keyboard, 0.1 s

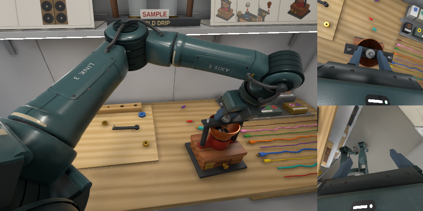R 394 177 -43, 0 100 0, 82 0 -57, 110. L 208 296 363, -10 88 46, 98 -1 22, 44. Base. Head 35 35. Camera 1257, 0 58 82, 100 0 0

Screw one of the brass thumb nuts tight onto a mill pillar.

L> r2
